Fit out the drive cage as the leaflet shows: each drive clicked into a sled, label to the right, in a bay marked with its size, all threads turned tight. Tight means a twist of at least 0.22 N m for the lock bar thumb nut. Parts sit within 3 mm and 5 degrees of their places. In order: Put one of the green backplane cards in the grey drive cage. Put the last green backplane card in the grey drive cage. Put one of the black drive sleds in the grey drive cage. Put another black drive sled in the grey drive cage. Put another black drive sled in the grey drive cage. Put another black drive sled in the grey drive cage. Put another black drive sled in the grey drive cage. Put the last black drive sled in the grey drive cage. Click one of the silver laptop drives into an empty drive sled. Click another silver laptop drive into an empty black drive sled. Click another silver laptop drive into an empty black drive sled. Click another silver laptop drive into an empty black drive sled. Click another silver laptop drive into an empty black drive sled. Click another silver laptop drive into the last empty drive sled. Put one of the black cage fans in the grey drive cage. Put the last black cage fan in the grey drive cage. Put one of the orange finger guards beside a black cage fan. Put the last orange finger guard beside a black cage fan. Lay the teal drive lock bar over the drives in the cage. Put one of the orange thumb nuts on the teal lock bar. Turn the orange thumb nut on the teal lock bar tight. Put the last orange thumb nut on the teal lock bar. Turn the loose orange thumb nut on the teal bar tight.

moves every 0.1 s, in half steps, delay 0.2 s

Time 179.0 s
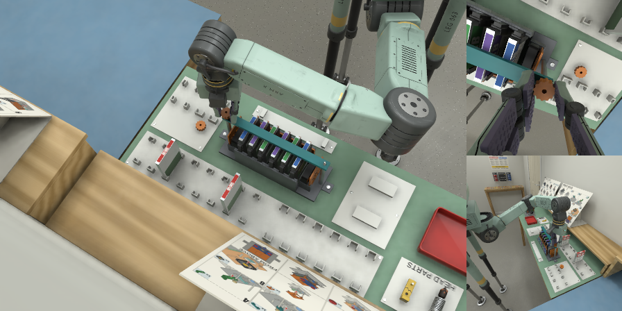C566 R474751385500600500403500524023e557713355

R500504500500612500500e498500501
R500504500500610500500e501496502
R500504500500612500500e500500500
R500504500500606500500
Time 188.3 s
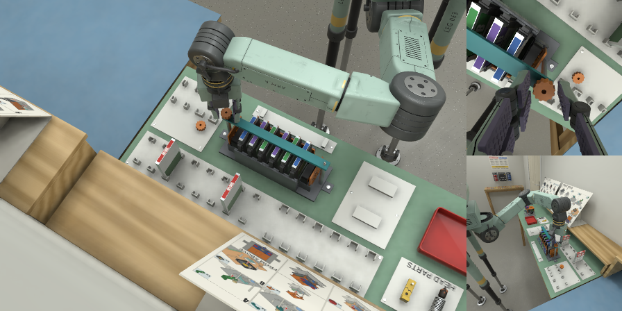C566 R474752385500600500401500486032e559704358

R500500500500392500500e498508497
R500500500500392500500e499504498
R500500500500392500500e500500500
R500500500500388500500e501496502
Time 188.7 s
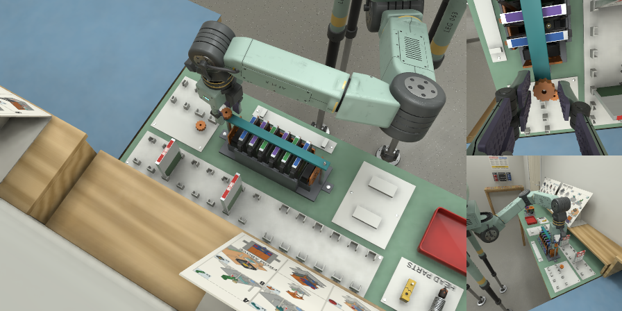C566 R474752385500600500444500417032e560705358

R500500500500390500500e500500500
R500500500500392500500e501496502
R500500500500390500500e498498501
R500500500500392500500e498498501
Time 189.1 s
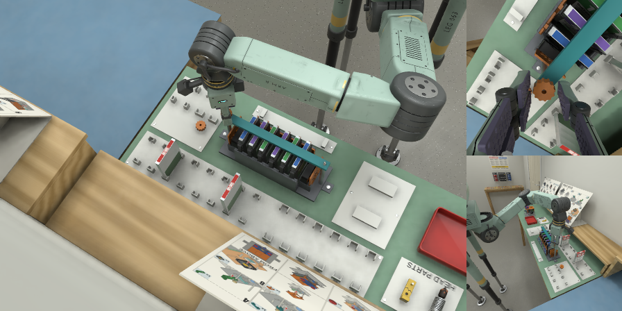C566 R474752385500600500523500403032e560704358

R500500500500390500500e496508498
R500500500500390500500e498498501
R500500500500390500500e497502499
R500500500500390500500e501496502
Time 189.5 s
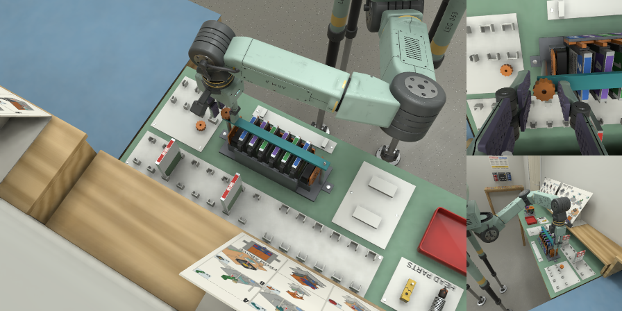C566 R474752385500600500587500451032e560704358

R500500500500390500500e496502501
R500500500500392500500e502492503
R500500500500394500500
R500500500500400500468e503488505
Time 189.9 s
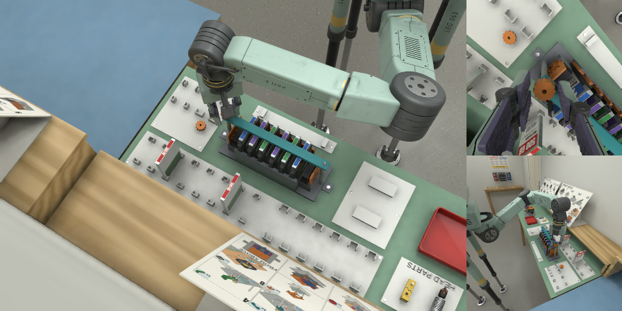C566 R474752385500600500595500532032e559704358

R500500500500436500500e497512495
hold
hold
R499500498500500500500
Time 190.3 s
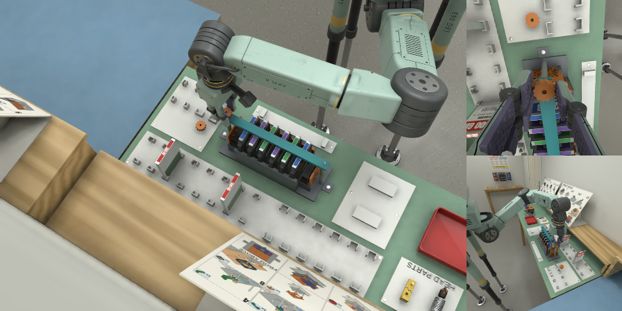C566 R474752385500600500562500579024e560702359

hold
hold
hold
R499498498500546500500
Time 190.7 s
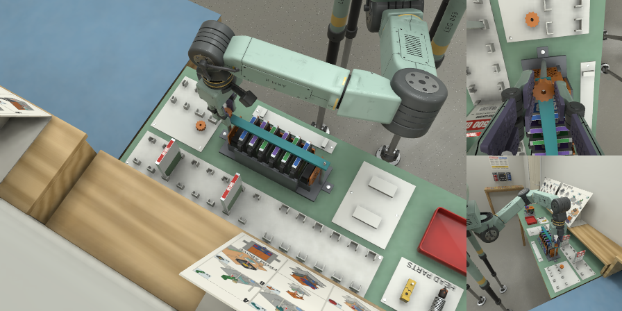C566 R475752385500600500561500579023e560702358

R499498498500592500500
R499498498500608500500e487542484
R499498498500610500500
R497498499500610500500
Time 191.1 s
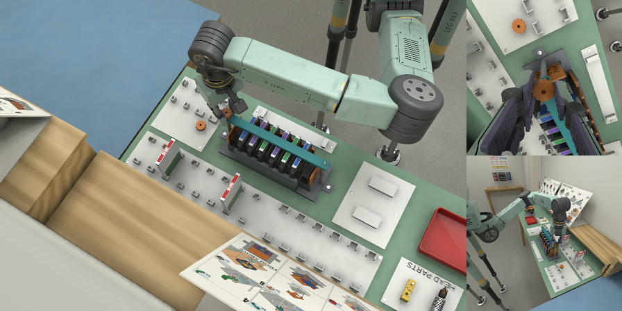C566 R475752385500600500589500546023e559706357

R497498499501608502500e496508498
R497498499501610502500
R498498501500610500500e500500500
R498498501500612500500
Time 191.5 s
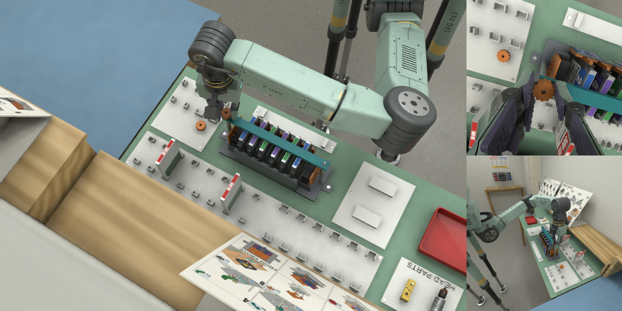C566 R475752385500600500594500467023e557712355

R498498501500610500500e500500500
R498498501500610500500e503496501
R498498501500610500500e504490502
R498498501500610500500e503496501
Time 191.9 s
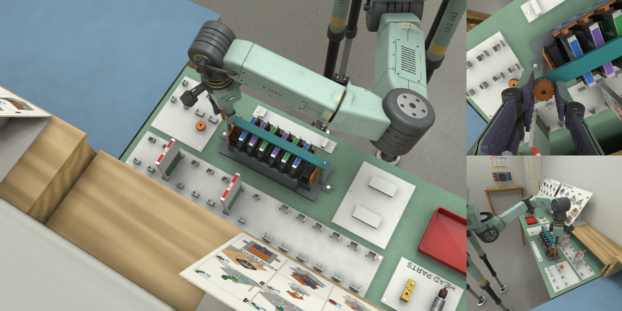C566 R474752385500600500540500408023e557713355

R498498501500610500500e499506498
R499498503500606500500e500500500
R501498502500610500500e500500500
R501498502500610500500e503494501
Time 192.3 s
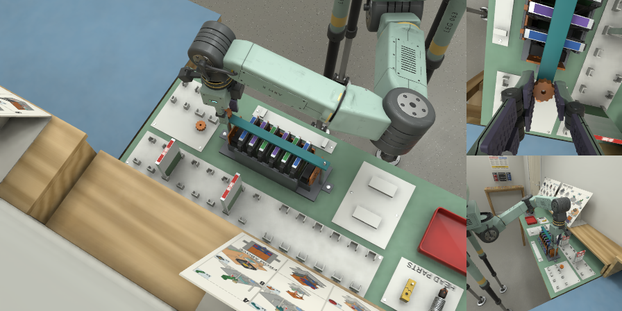C566 R474752385500600500460500408023e557713355

R501498502500608500500
R501498502500610500500e501496502
R501498502502608499500e501498502
R500498500502608499500e504492502
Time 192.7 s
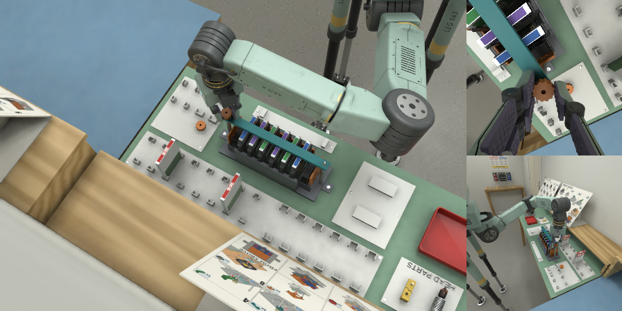C566 R474752385500600500406500467023e556713355

R500498500500610500500
R500498500500610500500e500500500
R502498499500608500500e501494502
R502498499500610500500e504490502
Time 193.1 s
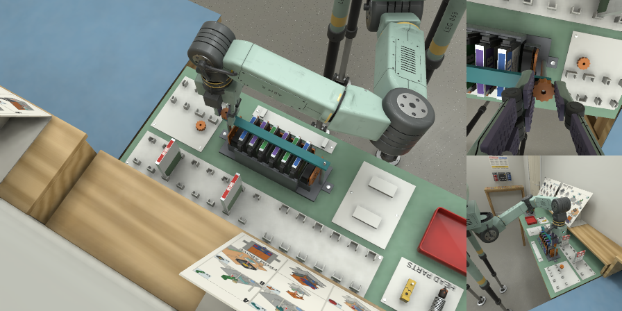C566 R474752385500600500411500546023e557713355

R502498499500608500500e500498500
R500498500500608500500
R500498500500600500500
R499498498500572500500
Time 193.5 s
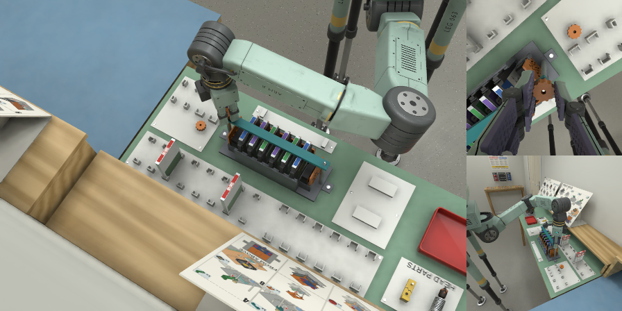C566 R474752385500600500473500596023e557712355

R499498498500538500510
R499498498501514502509
hold
hold
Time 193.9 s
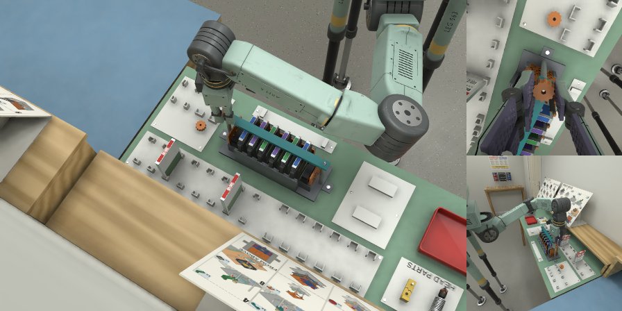C566 R474752385500600500518500598025e555717354

hold
hold
R500500500499454498500
R500500500499408498500
R500498500500390500500
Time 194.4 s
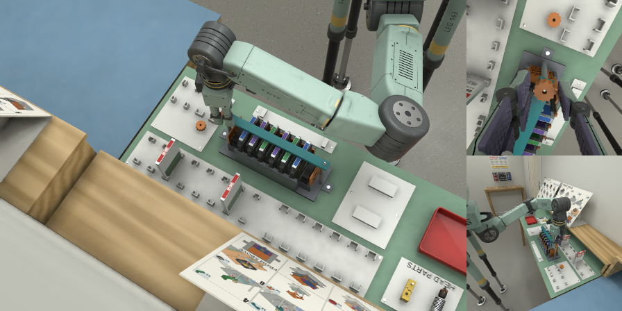C566 R474752385500600500519500598032e555717354

R502500499501390502500e519458511
R502500499500390500500
R501500502500390500500
R500498500500390500500e508478509
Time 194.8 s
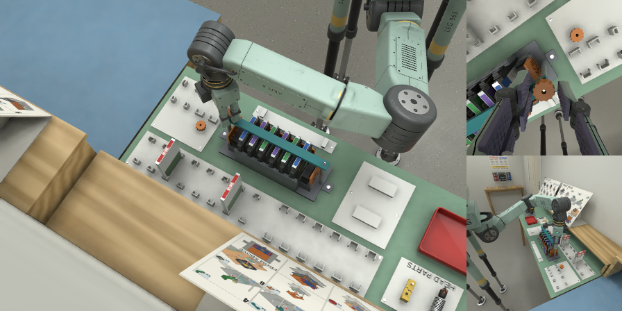C566 R474752385500600500447500585032e558710356

R500498500500392500500e505492504
R500500500500390500500e501506497
R500500500500390500500e502500499
R500500500500390500500e499504498
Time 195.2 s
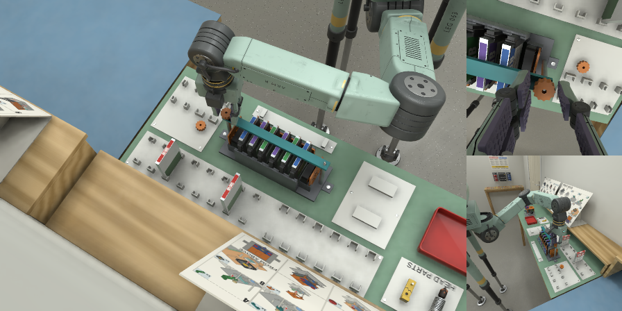C566 R474752385500600500402500518032e559704358

R500500500500392500500
R500500500500394500500e500500500
R500500500500392500500e500500500
R500502500500390500500e499504498
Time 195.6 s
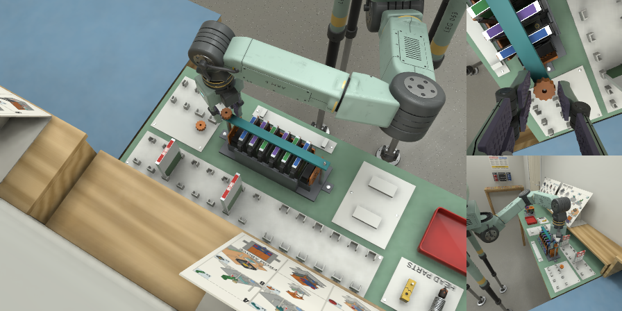C566 R474752385500600500421500439032e560703358

R500500500500392500500e500500500
R500500500500390500500e499506498
R500500500500390500500e500500500
R500500500500392500500e497502499
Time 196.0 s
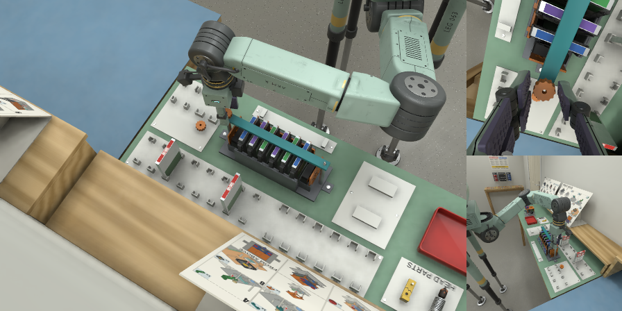C566 R474752385500600500491500400032e560704358

R500498500500392500500e501494502
R500500500500390500500e498498501
R500500500500390500500e499496503
R500500500500392500500e498500501
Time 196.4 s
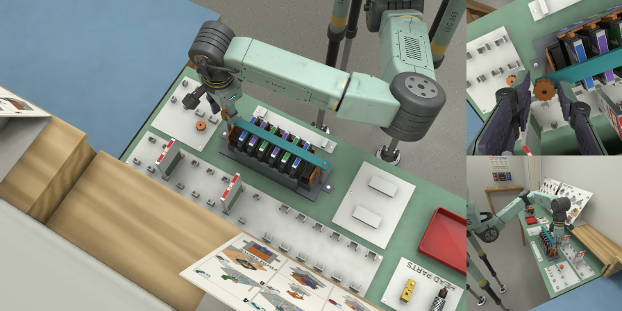C566 R474752385500600500567500426032e560704358

R500500500500390500500e496506498
R500500500500390500500e497502499
R500500500500390500500e501490504
R500500500500390500500e501494502
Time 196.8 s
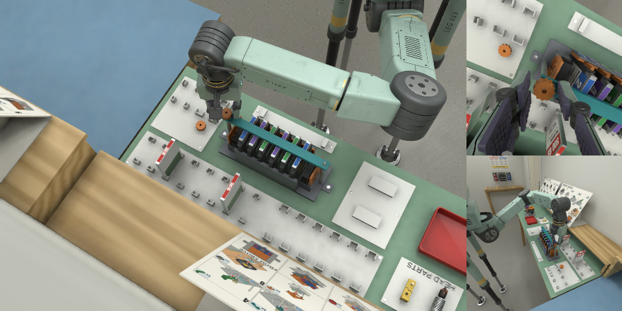C566 R474752385500600500600500499032e560704358

R500500500500400500468
R500500500502438499500e502488506
R500500500500480500500
hold
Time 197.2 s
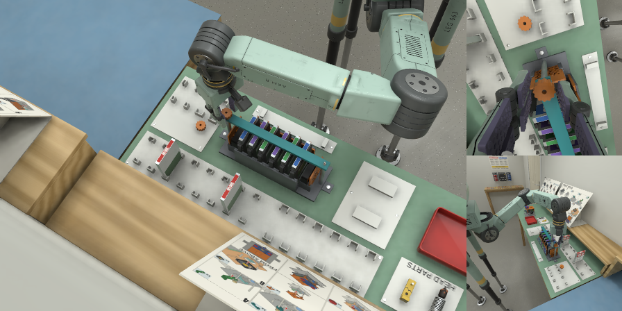C566 R474752385500600500569500572031e560702359

R500500500500500500500
hold
hold
hold
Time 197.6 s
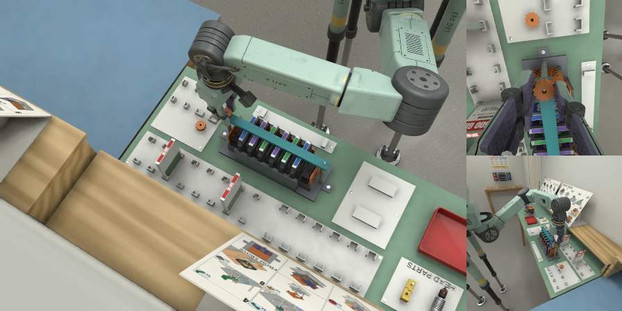C566 R474752385500600500562500578024e560701359

R500500500500546500500
R500500500500592500500
R500500500500606500500
R500500500500608500500e486542486
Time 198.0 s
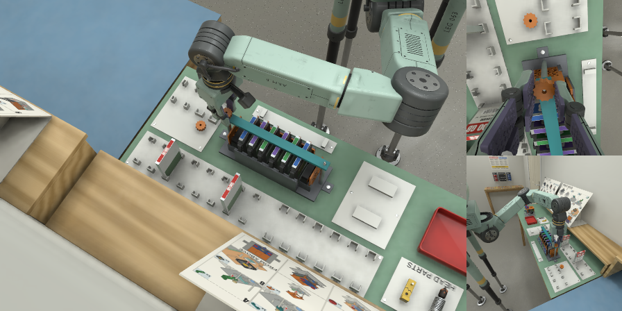C566 R474752385500600500572500569023e560703358

R500500500500608500500
R500500500500610500500e491522494
R500500500500608500500e496508498
R500500500500606500500e496508498
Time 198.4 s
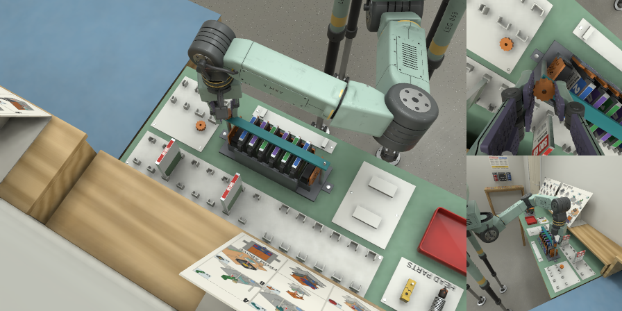C566 R474752385500600500600500495023e557711355

R500500500500606500500e500500500
R500500500500608500500e500500500
R500500500500608500500e501494502
R500500500500610500500
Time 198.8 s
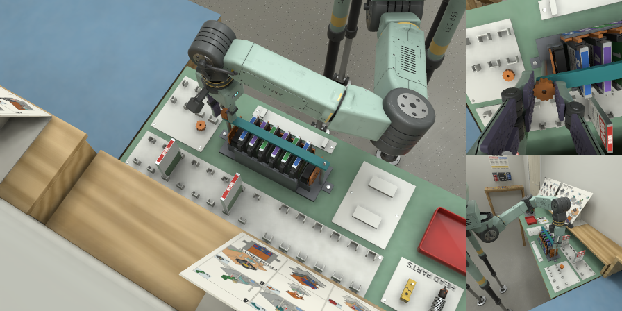C566 R474752385500600500565500424023e557713355

R500500500500610500500e501496502
R500500500500610500500
R500500500500610500500e502490503
R500500500500610500500
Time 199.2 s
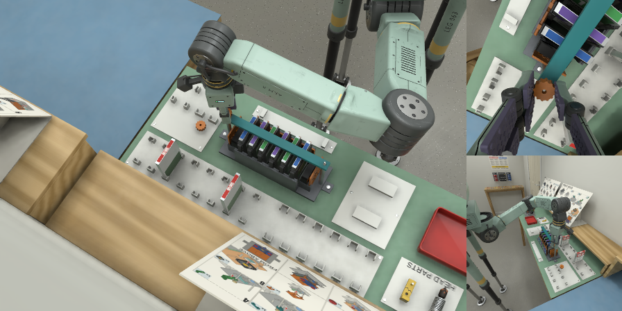C566 R474752385500600500490500401023e557713355

R500500500500606500500e500500500
R500500500500606500500e500498500
R500500500500606500500e501494502
R500500500500610500500e500500500
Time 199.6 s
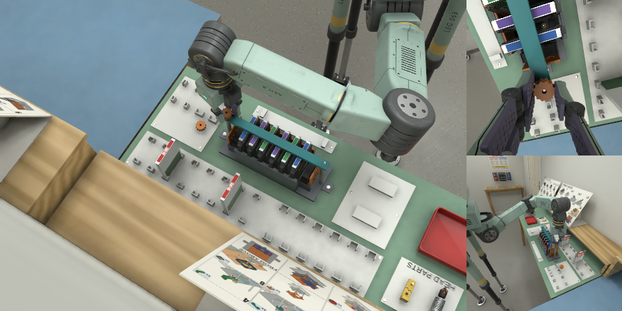C566 R474752385500600500420500440023e557713355

R500498500500610500500e497506499
R500498500500606500500e500500500
R500498500500606500500e494506499
R500498500500608500500e501494502
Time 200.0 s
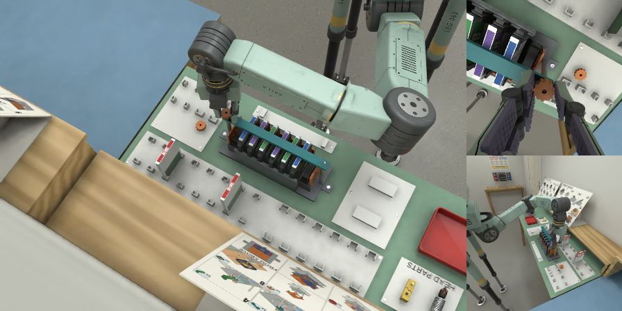C566 R474752385500600500402500518023e557713355

R500498500500610500500e500500500
R500498500500608500500e501494502
R500498500500608500500e500500500
R500498500500600500500
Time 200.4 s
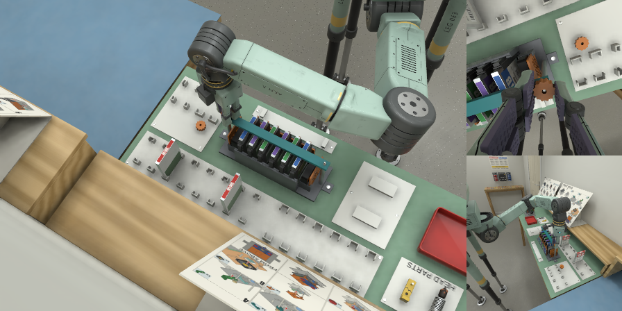C566 R474752385500600500445500584023e557713355

R500498500500570500500
R500498500500536500510
R500498500500514500509
hold
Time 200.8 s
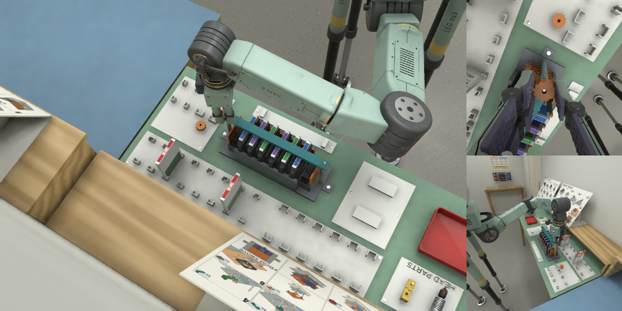C566 R474752385500600500512500599023e556715354

hold
hold
hold
R500500500500456500500
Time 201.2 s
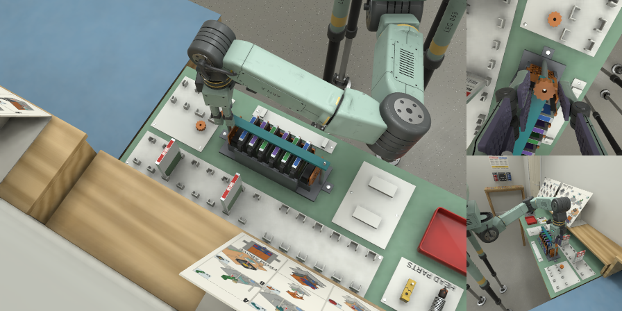C566 R474752385500600500518500598032e555716354

R500500500500410500500
R500500500500394500500
R500500500500394500500e518458512
R500500500501392502500
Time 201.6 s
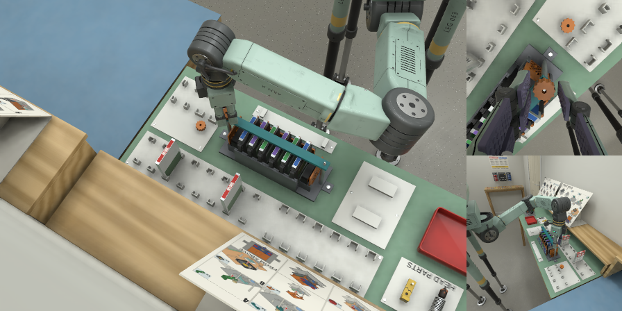C566 R474752385500600500476500597032e556713355

R500500500501394502500
R500500500500394500500e503486505
R500500500500392500500e500498500
R500500500500394500500e501506497
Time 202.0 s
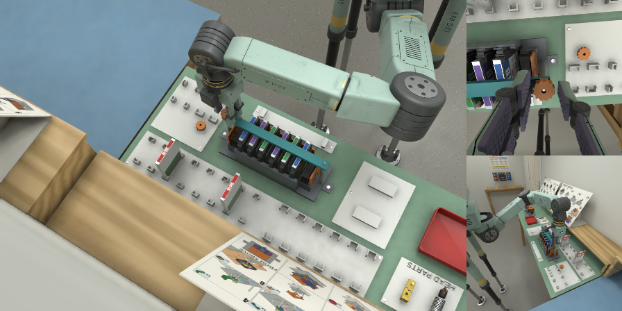C566 R474752385500600500413500549032e560704358

R502500499500396500500e502502499
R500500500500396500500e500500500
R500500500500396500500e501496502
R500500500500394500500e499504498
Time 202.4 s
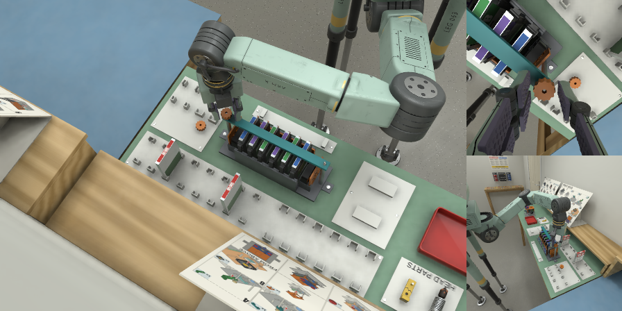C566 R474752385500600500404500472032e559704358

R500498500500396500500e502500499
R500500500500396500500e500500500
R500500500500394500500e501496502
R500500500500394500500e500502500
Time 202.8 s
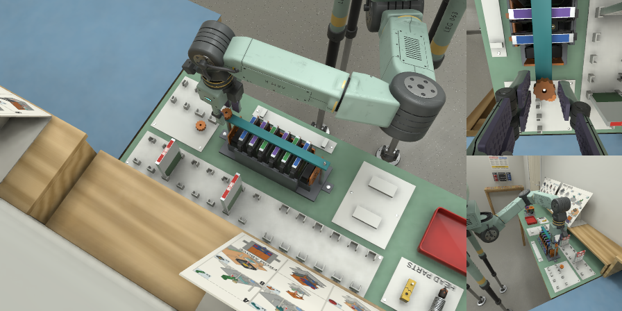C566 R474752385500600500454500411032e559704358

R500500500500396500500e501498502
R500500500500396500500e500500500
R500500500500404500468
R500500500500440500500e502490503
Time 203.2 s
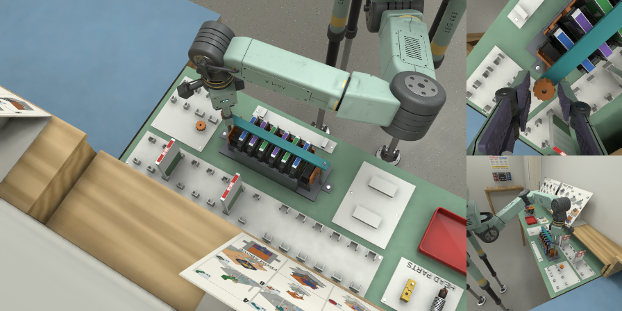C566 R474752385500600500532500405032e560704358

hold
hold
R500500500500500500500
hold
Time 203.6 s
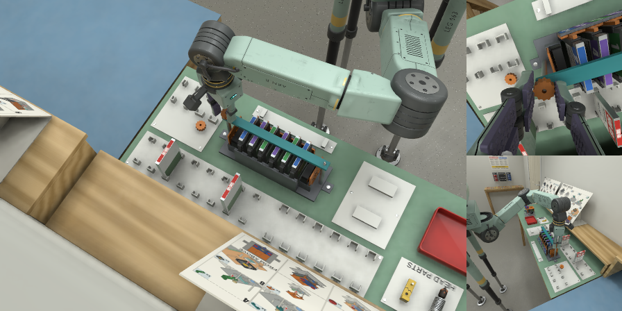C566 R474752385500600500564500423024e560703358

hold
hold
R500500500500544500500
R500500500500588500500
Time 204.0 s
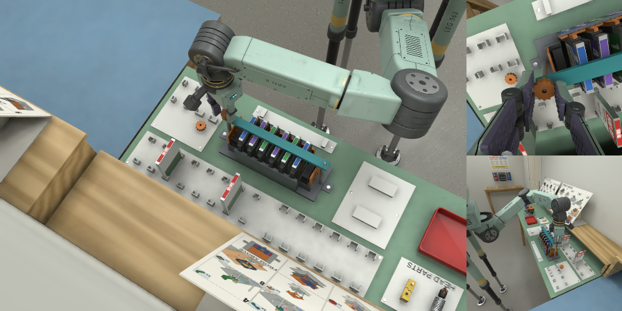C566 R474752385500600500564500423023e560703358

R500500500500602500500
R500500500500602500500
R500500500500602500500
R500500500500604500500e496510498
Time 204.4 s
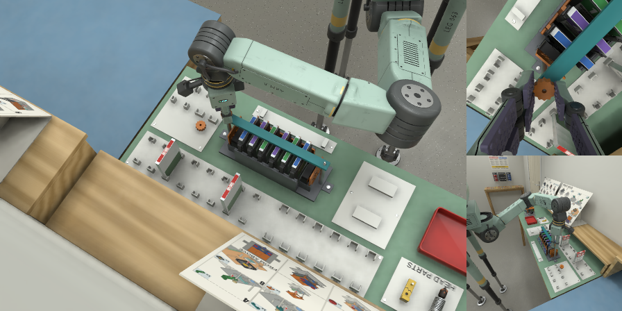C566 R474752385500600500507500400023e558708356

R500500500500604500500
R500500500500606500500e500502500
R500500500500604500500e503496501
R500500500500604500500e499504498
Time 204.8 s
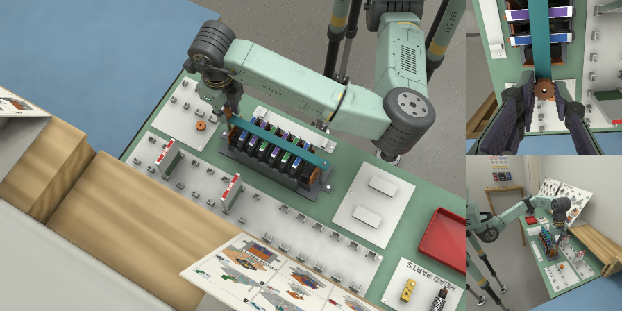C566 R474752385500600500434500425023e557713355

R500500500500604500500e500500500
R500500500500600500500
R500500500500584500500e499506498
R500500500500564500500e505486504
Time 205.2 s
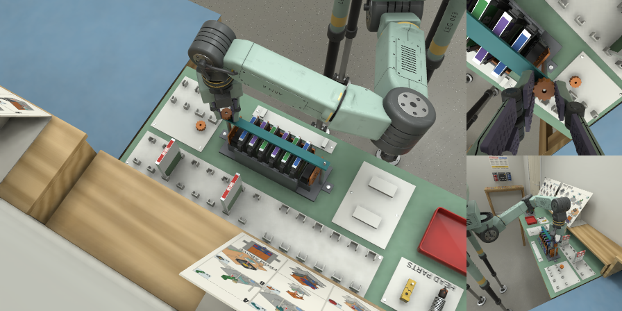C566 R474752385500600500400500492023e557712355

R500500500500556500500
R500500500500556500500
R500500500500554500500e497504499
R500500500500554500500e505484504
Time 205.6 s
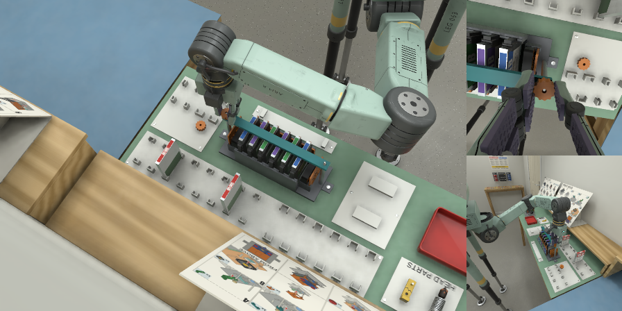C566 R474752385500600500409500541023e557712355

R500500500500556500500
R500500500500552500500
R501500502500534500500
hold
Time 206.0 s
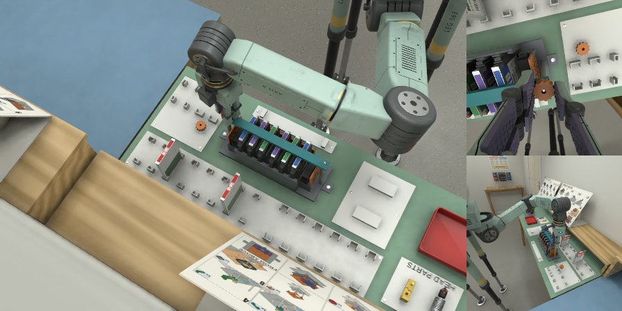C566 R474752385500600500431500573023e557712355

hold
R502500499502522499500e500500500
R502500499502544499500e504490502
R502500499500554500500e505486504
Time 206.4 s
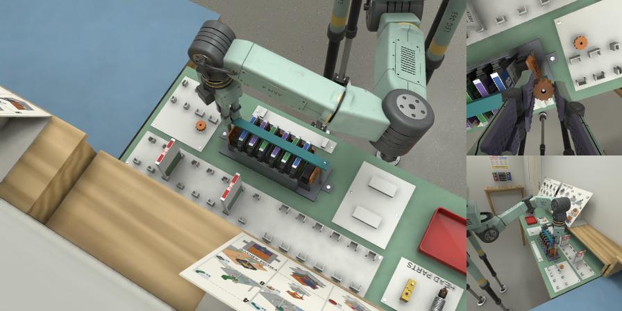C566 R474752385500600500440500580023e556714355

R500500500498552501500
R499500498498554501500
R499500498500552500500
R497500499500554500500
